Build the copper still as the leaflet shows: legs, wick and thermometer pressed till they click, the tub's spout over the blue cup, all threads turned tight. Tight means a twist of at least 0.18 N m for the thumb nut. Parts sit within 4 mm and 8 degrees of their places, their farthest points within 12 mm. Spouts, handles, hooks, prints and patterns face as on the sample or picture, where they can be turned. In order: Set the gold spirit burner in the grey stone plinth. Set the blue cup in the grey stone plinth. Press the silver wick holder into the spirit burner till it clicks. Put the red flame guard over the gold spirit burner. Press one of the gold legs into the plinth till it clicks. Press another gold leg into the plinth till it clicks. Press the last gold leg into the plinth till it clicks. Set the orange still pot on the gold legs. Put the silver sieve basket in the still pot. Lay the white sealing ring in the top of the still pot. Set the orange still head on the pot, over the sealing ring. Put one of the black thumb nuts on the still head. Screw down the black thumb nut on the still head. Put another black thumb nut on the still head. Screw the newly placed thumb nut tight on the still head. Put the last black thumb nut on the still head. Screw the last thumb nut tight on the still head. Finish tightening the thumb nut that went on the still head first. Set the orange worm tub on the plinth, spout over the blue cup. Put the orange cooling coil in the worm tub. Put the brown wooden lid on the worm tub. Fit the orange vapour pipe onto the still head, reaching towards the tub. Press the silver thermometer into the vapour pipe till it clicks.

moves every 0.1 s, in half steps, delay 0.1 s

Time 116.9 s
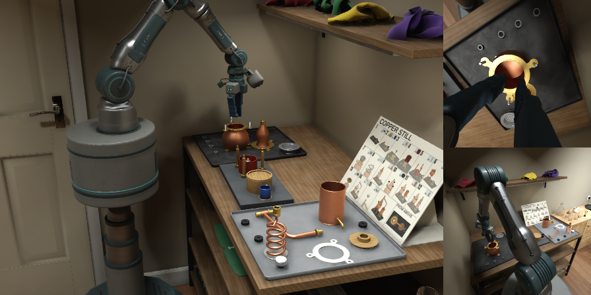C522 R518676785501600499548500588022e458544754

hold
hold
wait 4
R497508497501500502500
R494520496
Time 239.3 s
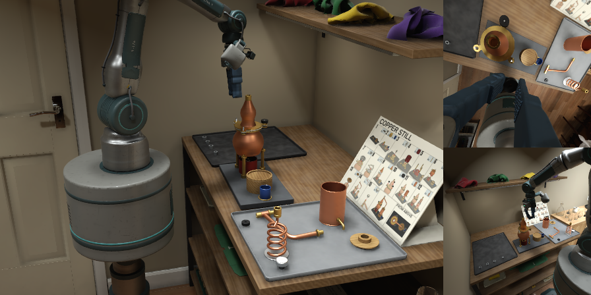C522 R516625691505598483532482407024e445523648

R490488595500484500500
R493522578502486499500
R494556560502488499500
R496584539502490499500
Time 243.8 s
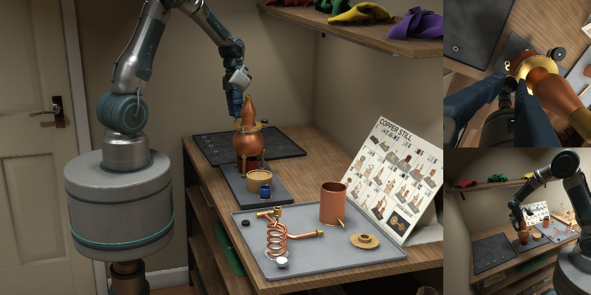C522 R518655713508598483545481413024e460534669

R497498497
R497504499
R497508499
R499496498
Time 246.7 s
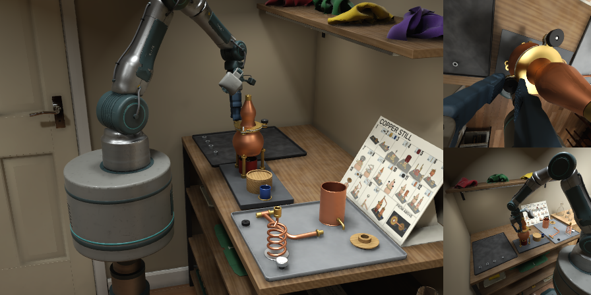C522 R517657713502598480509480403024e462535671

R487498501501594502500
R490498502501582502500
R492498501501564502510
R494498501501536502500
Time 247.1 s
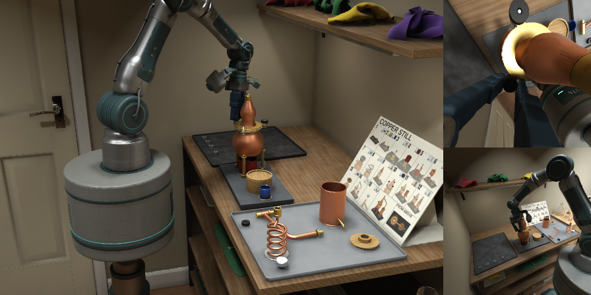C522 R515657713490598482451479415024e465537672

hold
hold
hold
R497498497
R496498495
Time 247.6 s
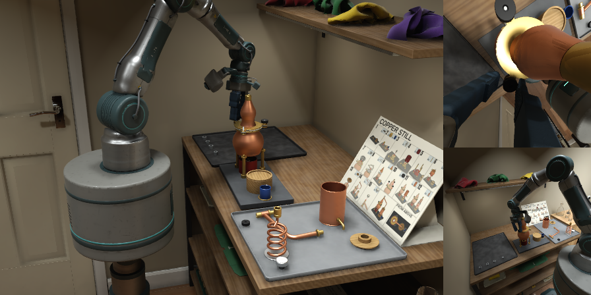C522 R514657713487598483442479421034e466537671

hold
R498496495
hold
hold
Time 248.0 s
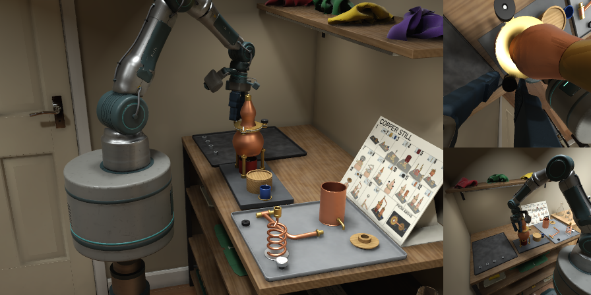C522 R514657713488598484443479421034e466537671

R502500495504472498500
R505502491505442498500
R509502491504414498500
R513498494502398499500
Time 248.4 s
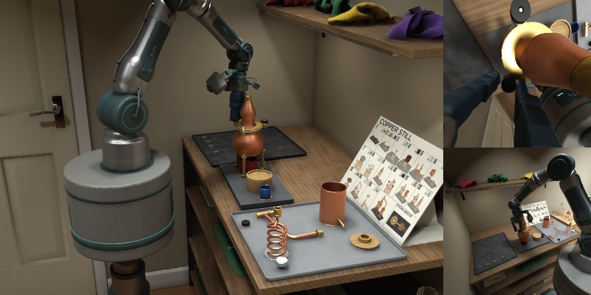C522 R515658712494598483474482405034e464536670

R515496500501390497500
R515496500501390497500
R512498501499404498500
R508498503499424498483
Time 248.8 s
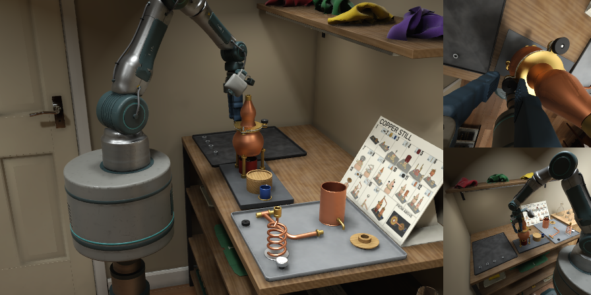C522 R518658713507598484546482413034e462535670

R502496504499456498500
R497496503
hold
R496496500502506499500
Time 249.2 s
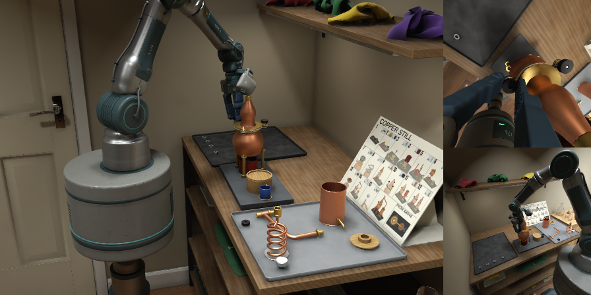C522 R519658714511598485563482424026e461534670

R495496498502530499500
R491496495501558502500
R487496495501586502500
R485496496501604502500
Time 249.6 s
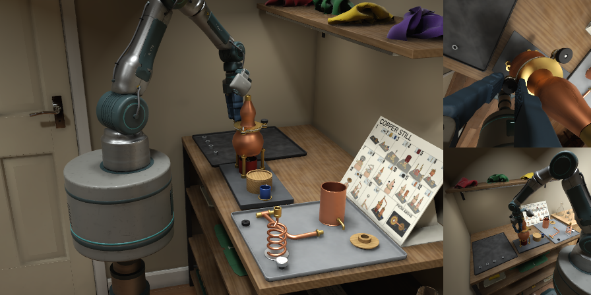C522 R517658713505598482532482407026e462535670

R484496498501614502500
R485496500501612502500
R486496502501598502500
R490496502500578500510
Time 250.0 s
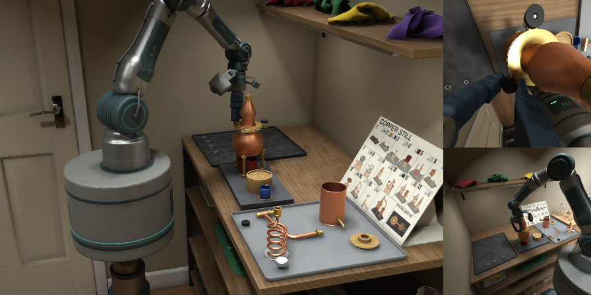C522 R515658713492598484459482411026e465537671

R494496501500544500508
R496496500500516500500
hold
hold
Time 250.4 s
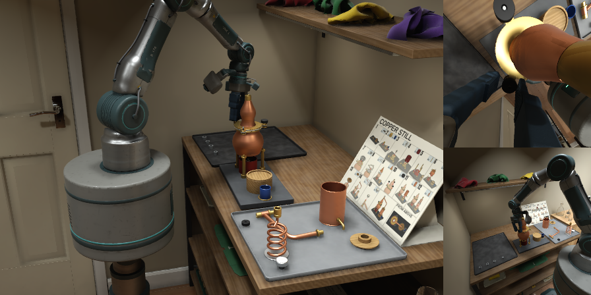C522 R514658713489598485442482421034e466537670

R498498496
R496498495
hold
R498496495
hold
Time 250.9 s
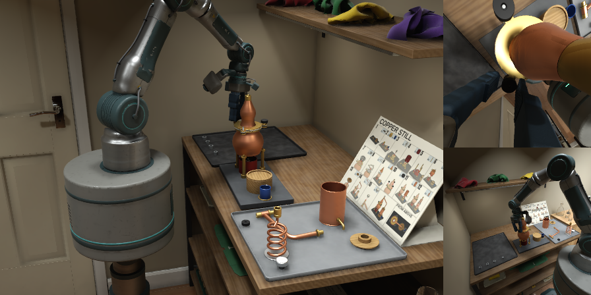C522 R514658713489598485442482421034e465536670

hold
R500498496502472499500
R505498496502442499500
R510498493500414500500
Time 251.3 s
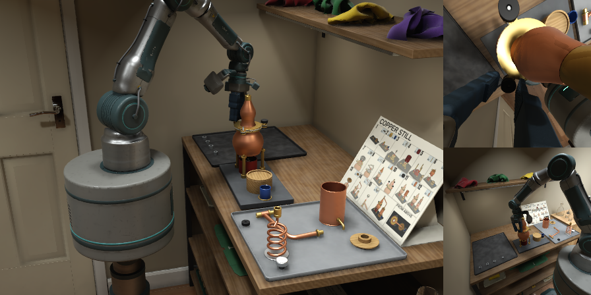C522 R514658713492598484459482411034e465536670

R515498493499398498500
R516498497499388498500
R513496501499390498500
R512496503499404498500
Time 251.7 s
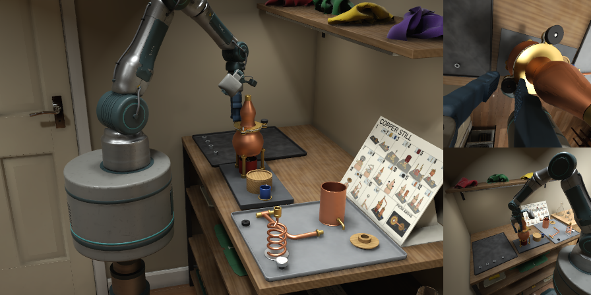C522 R518658713505598483532482407034e462535670

R508498503499426498483
R503498503500458500500
R497496503500484500500
hold
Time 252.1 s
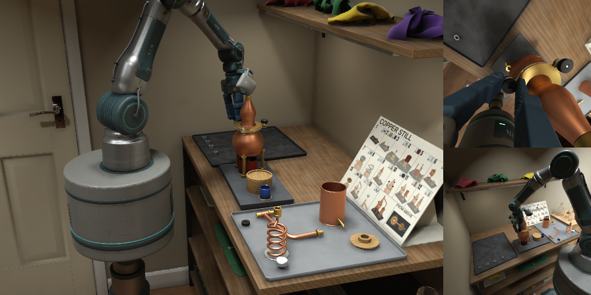C522 R519658714510598485562482424026e461534670

R497496499502506499500
R494496496502530499500
R491496495500558500500
R487496495500584500500
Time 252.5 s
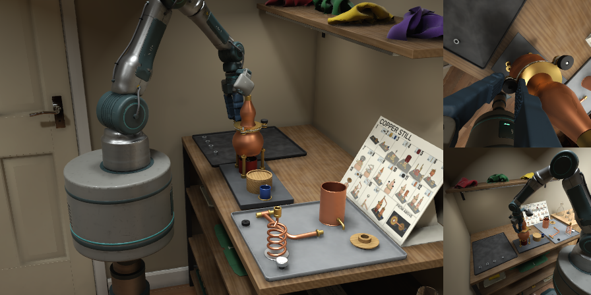C522 R518658713508598484546482413025e461535670

R485496496501604502500
R483496497501614502500
R482496499501612502500
R486496502500596500500
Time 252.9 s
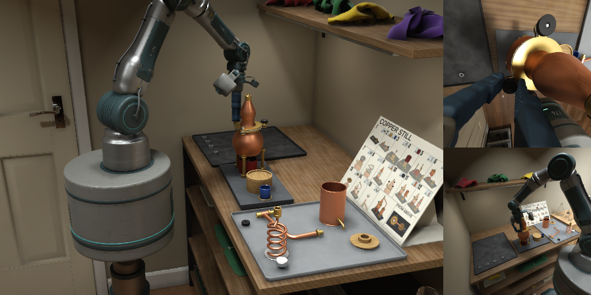C522 R515658713495598483474482405025e464536671

R488496503501576502510
R492496501501544502509
R496496500500518500500
R497496499500502500500
